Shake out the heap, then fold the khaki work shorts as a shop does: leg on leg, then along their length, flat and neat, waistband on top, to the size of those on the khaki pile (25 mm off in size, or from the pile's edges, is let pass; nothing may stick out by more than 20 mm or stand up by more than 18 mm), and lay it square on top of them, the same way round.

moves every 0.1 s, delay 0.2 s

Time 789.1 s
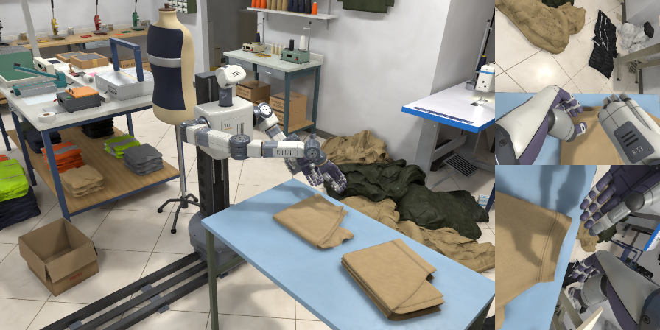C527 R601725631556557440527556578018t515530624i521563626m504563626r487564622l472565609e492686658 L583726655525534409443429458018t515470624i521436625m504437625r487436622l472434609e566751742

hold
hold
R499500500501501498500t500498500i500502500m500502500r500502500l500502500 L501499501501502499500
R499499499503501495500t500486500i500514500m500514500r500510500l500513500 L501498503501503497500e499503502
R498498499506501492500t500475500i500522500m500524500r500524500l498524500 L502496505502505495500e497505503
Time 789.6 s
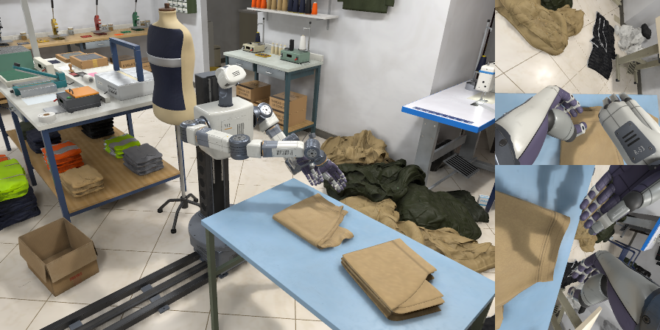C527 R601724631557557441527555579018t515530624i521563626m504563626r487564622l472566609e491686658 L583726655525534409442430458018t515470624i521436625m504437625r487436622l472434609e567751742

R498497499509502490500t500466500i500534500m500529501r500534500l498529496 L502495506502506493500e499505506
R498496499511502487500t500477501i500527500m500522501r500528499l500521495 L504493507503508490500e508500511
R498496499512502485500t500485499m500517499r500516499l502511496 L505493509503509489500e514498516
R498496498513502483500t500494499r500506499 L505492510503510488500e517496518
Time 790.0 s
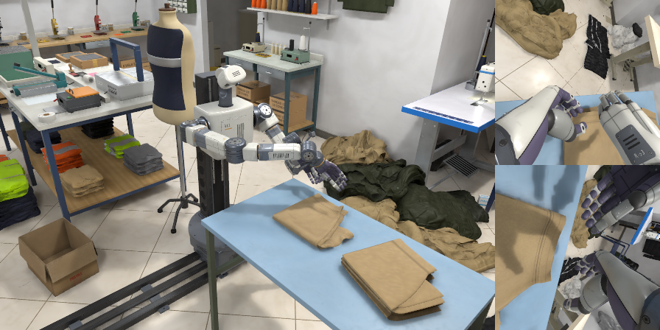C527 R601723631561556444535544583076t515501625i521593627m504590627r487593623l470593608e487688653 L583724657521535409435436460018t515470624i521436625m504437625r487436622l472434609e566752743

R497497498513503483500l501502499e476520483 L504492511503510488500e517496519
R497498498513503483500l500502499 L504492511503510488500e517495520
R497498499513502483500 L504492511503510488500
R498499500513502483500 L505492511503510488500
